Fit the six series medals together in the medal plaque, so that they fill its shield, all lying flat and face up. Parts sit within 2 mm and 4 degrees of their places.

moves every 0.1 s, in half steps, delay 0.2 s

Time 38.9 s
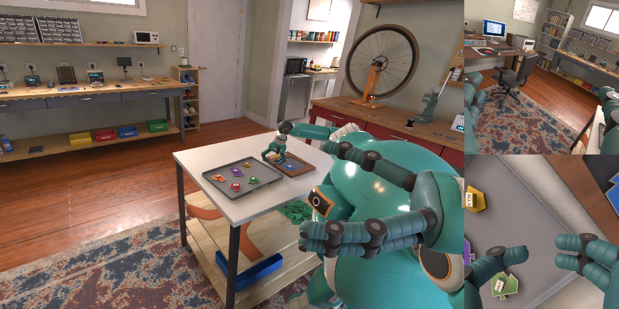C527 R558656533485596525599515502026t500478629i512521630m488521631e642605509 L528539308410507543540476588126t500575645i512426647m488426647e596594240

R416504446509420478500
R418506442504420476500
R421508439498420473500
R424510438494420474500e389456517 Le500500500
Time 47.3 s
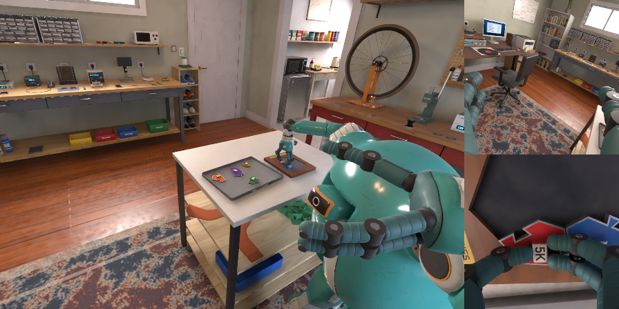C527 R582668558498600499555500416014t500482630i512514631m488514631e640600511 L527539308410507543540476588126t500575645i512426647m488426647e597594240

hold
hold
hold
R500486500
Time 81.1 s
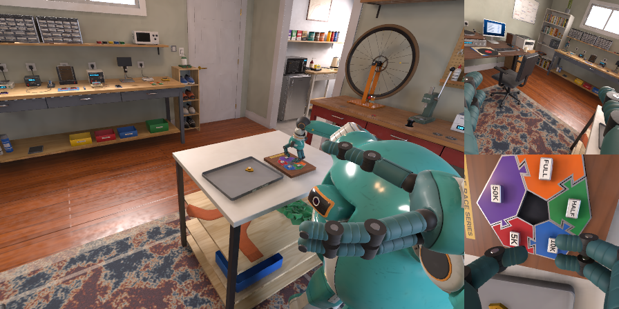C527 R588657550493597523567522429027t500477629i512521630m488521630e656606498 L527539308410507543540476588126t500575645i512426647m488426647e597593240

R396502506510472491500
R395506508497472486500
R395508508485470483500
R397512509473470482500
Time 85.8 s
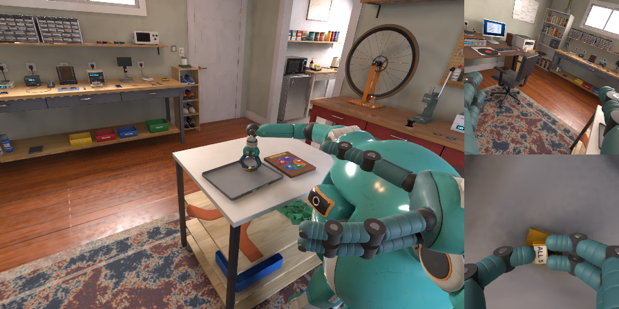C527 R533671541501600500598499478010t500485628i512512630m488512630e603603519 L527539309410507543540476588126t500575645i512426647m488426647e597593240

hold
R500498500
R500486500
R502468501
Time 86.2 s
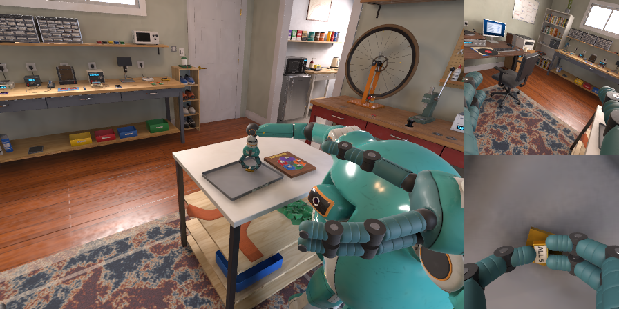C527 R533671541501600500598499478009t500486629i512512630m488512630e603603519 L527539308410507543540476588126t500575645i512426647m488426647e597593240

R521452507500508500500e524480504
R548444514500516500500
R576458521499526502500
R593476526499532502500
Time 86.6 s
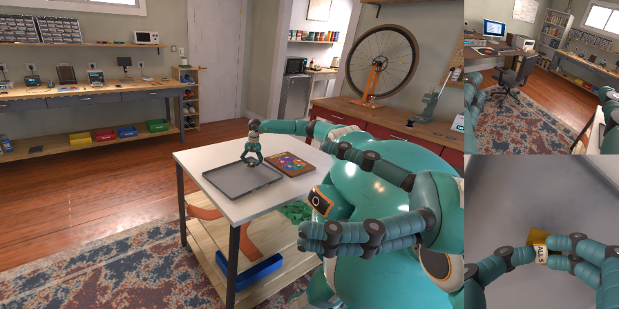C527 R536663542501600500597499474009t500486629i512512630m488512630e606600520 L527539308410507543540476588126t500575645i512426647m488426647e597593240

R599490528500536500500
R599492528500536500500
R599498528498536499500e571512475
R601502529498536499500
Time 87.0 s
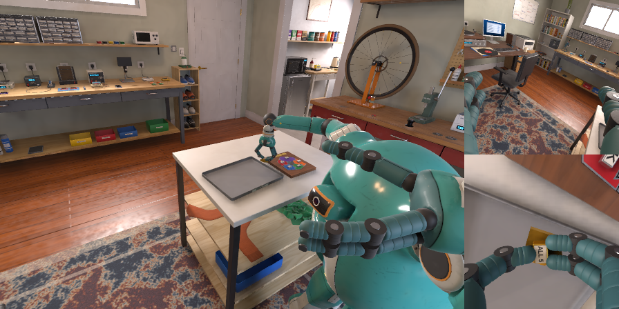C527 R559658549499600500586501448009t500486629i512512630m488512630e627597517 L527539309410507543540476588126t500575645i512426647m488426647e597593240

R600508526500534500500
R598510525500534500500
R595514527501534498500
R587516525501532498500
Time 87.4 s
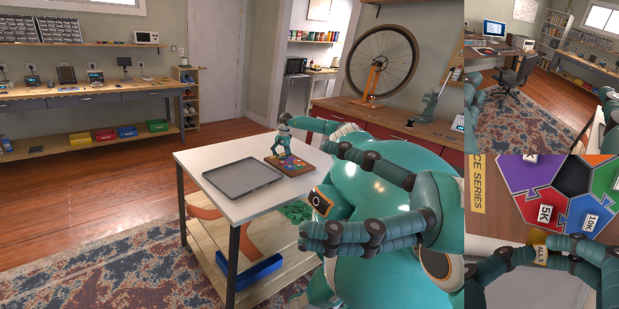C527 R578659554499600499571500430009t500486629i512512630m488512630e638599512 L527539309410507543540476588126t500575645i512426647m488426647e597593240

R562518517500522500500
R533520509500512500500
R511512505
R502504501
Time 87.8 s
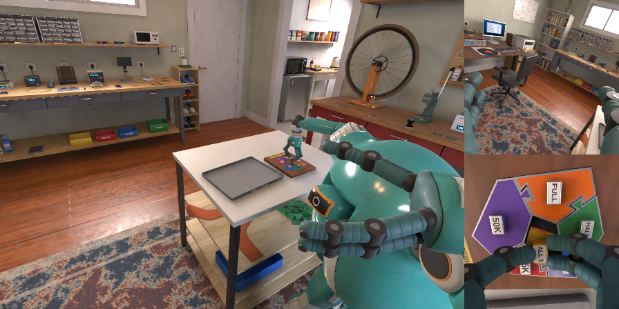C527 R595663559499600500555500416009t500486629i512512630m488512630e648600506 L528539308410507543540476588126t500575645i512426647m488426647e597593240

hold
hold
R498506499
R498512499499500497500
R500514500
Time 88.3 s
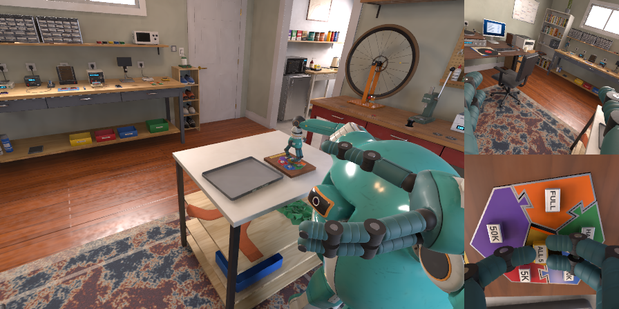C527 R595664559499600500555500416009t500486629i512512630m488512630e648601506 L527539308410507543540476588126t500575645i512426647m488426647e597593240

R500510500
R500508500
R500508500
R500508500500498500500
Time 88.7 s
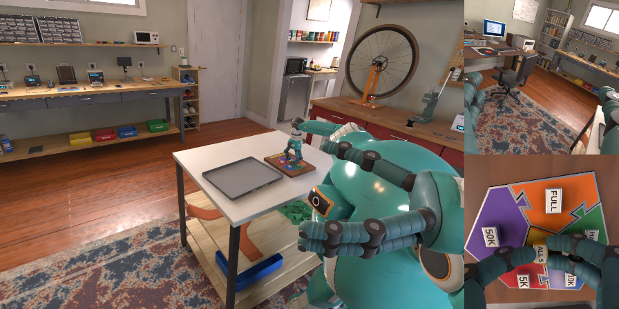C527 R595666559500600499555499416009t500486629i512512630m488512630e647601507 L527539309410507543540476588126t500575645i512426647m488426647e597593240

R500506500
R501504498
hold
R500500500
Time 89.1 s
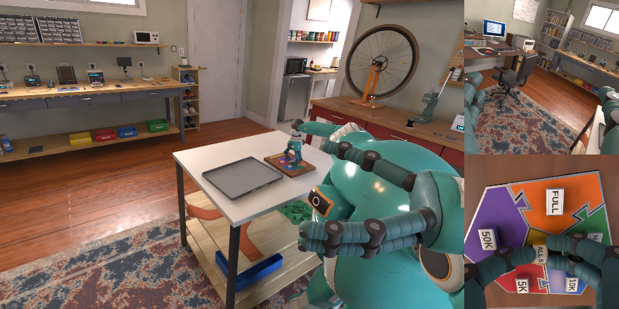C527 R595668559500600499555499417009t500486629i512512630m488512630e647602507 L527539309410507543540476588126t500575645i512426647m488426647e597593240

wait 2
Rt500509495i500491496m500491496
R500498500t500500499i500499500m500499500
Rt500498500i500501500m500501500
R500498500t500497500i500503500m500503500
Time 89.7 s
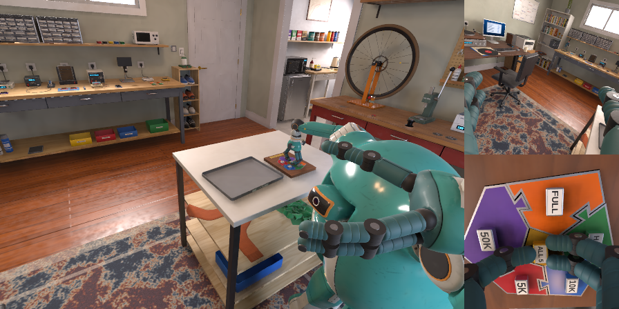C527 R595668559500600499555499417009t500486629i512512630m488512630e647602506 L527539309410507543540476588126t500575645i512426647m488426647e597593240

R500496500t500497500i500504500m500504500
Rt500493501i500508500m500508500
Rt500495500i500506500
Rt500497500
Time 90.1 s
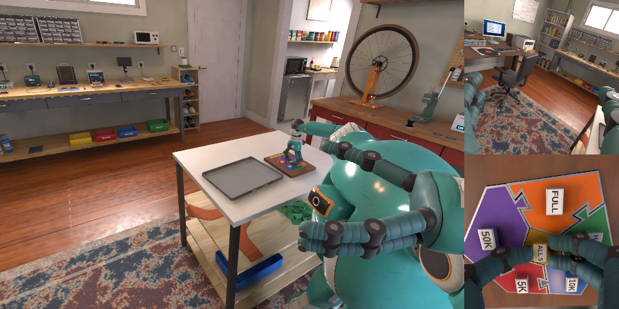C527 R595668559500600499555499417017t500482629i512515631m488515631e647602507 L527539308410507543540476588126t500575645i512426647m488426647e597593240

hold
hold
R500484500t500498501i500503500m500503500
R500466500502500501500t500489502i500512500m500511500e508492497
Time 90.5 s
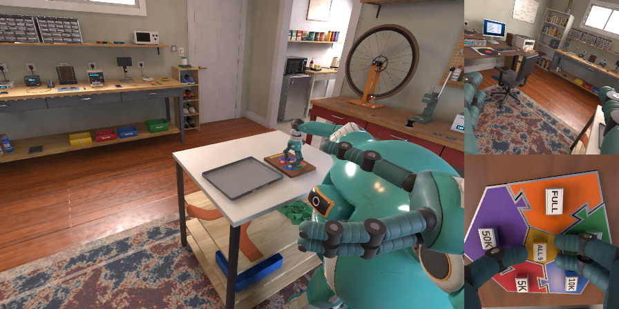C527 R595668559500600499555499417026t500478629i512520631m488521631e647602507 L527539308410507543540476588126t500575645i512426647m488426647e597593240

R500444496506500500500t500486506i500517507m500516507
R502428490511500500500t500487507
R501420481523500501500i500508506m500508506
R501420472535500504500e550494462
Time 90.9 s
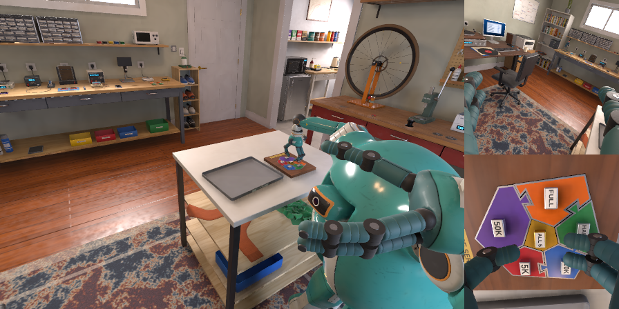C527 R595658559500600503555502417050t500467633i512533635m488533635e649600506 L527539309410507543540476588126t500575645i512426647m488426647e597594240

R500422468542500502500t500499501e546514456
R502428468540500502500e538512462
R501446477530500502500e525516471
R500464485519500501500e510526482
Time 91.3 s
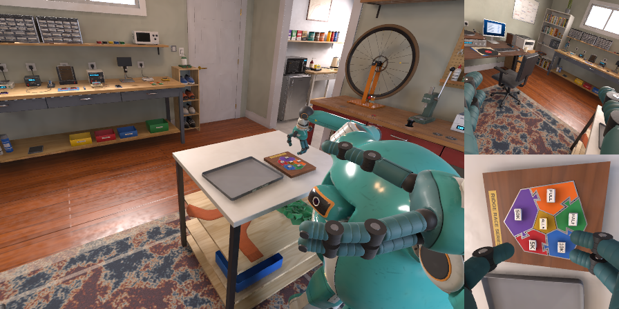C527 R596639552498594533555529422060t500461638i512538639m488538639e661598497 L527539308410507543540476588126t500575645i512426647m488426647e597593240

R500484494511500500500e501520492
R501496498
hold
hold
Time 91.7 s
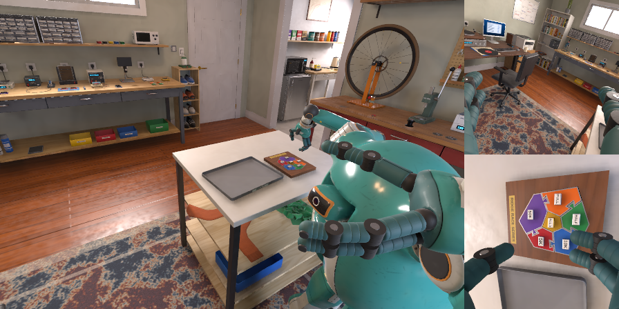C527 R596634550497591542555537425060t500461638i512538639m488538639e662601495 L527538309410507543540476588126t500575645i512426647m488426647e597593240

hold
hold
hold
hold
